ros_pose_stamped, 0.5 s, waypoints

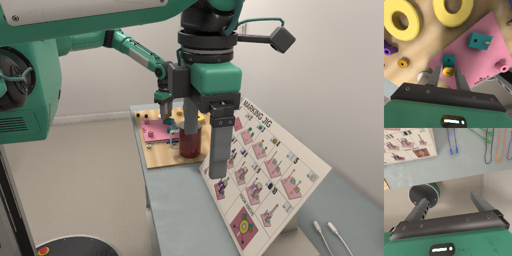R 424 -549 384, 0 0 -100, 0 -100 0, 110. L 532 284 61, 0 1 -100, -75 -66 0, 37. Base. Camera 313 -871 579, 26 86 -44, 96 -28 2
right_pose: {position: {x: 0.4245, y: -0.5487, z: 0.3843}, orientation: {x: -1.000, y: 0.000, z: 0.001, w: 0.001}}
right_gripper: {position: 0.1100}
left_pose: {position: {x: 0.5323, y: 0.2843, z: 0.0610}, orientation: {x: -0.910, y: 0.415, z: 0.001, w: 0.002}}
left_gripper: {position: 0.0369}
base: {forward: 0.0000, left: 0.0000, turn_left: 0.000}

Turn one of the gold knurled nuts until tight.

right_pose: {position: {x: 0.4245, y: -0.5487, z: 0.3843}, orientation: {x: -1.000, y: 0.000, z: 0.000, w: 0.000}}
left_pose: {position: {x: 0.5321, y: 0.2847, z: 0.0610}, orientation: {x: -0.990, y: -0.144, z: 0.003, w: 0.002}}
base: {forward: 0.0001, left: 0.0001, turn_left: 0.000}
